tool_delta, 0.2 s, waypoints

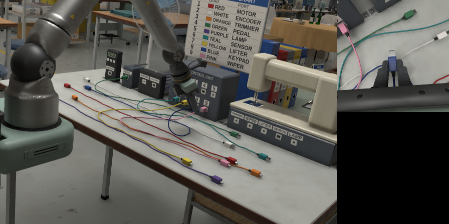R 160 470 1481, 47 87 19, 38 -1 -93, 15. Base. Camera 1364, 4 32 95, 99 -14 0

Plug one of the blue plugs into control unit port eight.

R508451510509500484485 B500500500
